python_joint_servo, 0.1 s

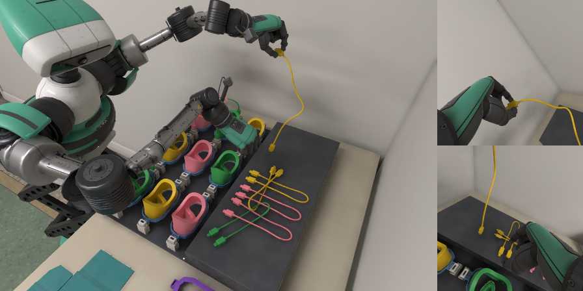R joints 107 19 -87 94 57 -79 96, 587 60 117, 7 28 -96, 97 -24 0, 17, tips 16 25 124, 15 69 125, 6 43 74, -10 41 66, -21 39 59. L joints 127 29 -84 84 40 -109 76, 636 200 372, 37 34 -87, -64 -58 -50, 4, tips 15 -34 123, 16 -60 125, 7 -45 63, -11 -43 56, -22 -42 50. Torso joints 179. Base. Camera 669 -616 740, -18 72 -67, 97 25 0
right.servo_j([1.864, 0.339, -1.524, 1.636, 1.001, -1.378, 1.680])
right.gripper.move(0.017)
right.move_thumb(0.016, 0.025, 0.124)
right.move_index(0.015, 0.069, 0.125)
right.move_middle(0.006, 0.043, 0.074)
right.move_ring(-0.010, 0.041, 0.066)
right.move_little(-0.021, 0.039, 0.059)
left.servo_j([2.221, 0.502, -1.462, 1.466, 0.691, -1.900, 1.324])
left.gripper.move(0.004)
left.move_thumb(0.015, -0.034, 0.123)
left.move_index(0.016, -0.060, 0.125)
left.move_middle(0.007, -0.045, 0.063)
left.move_ring(-0.011, -0.043, 0.056)
left.move_little(-0.022, -0.042, 0.050)
torso.move(0.179)
base.move(0.000, 0.000, 0.000)

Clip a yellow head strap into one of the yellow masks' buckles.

right.servo_j([1.823, 0.333, -1.543, 1.579, 0.968, -1.322, 1.652])
right.move_thumb(0.016, 0.024, 0.124)
right.move_index(0.015, 0.068, 0.125)
left.servo_j([2.194, 0.494, -1.463, 1.495, 0.682, -1.914, 1.361])
left.gripper.move(0.000)
left.move_thumb(0.017, -0.044, 0.120)
left.move_index(0.017, -0.049, 0.121)
left.move_ring(-0.011, -0.043, 0.055)
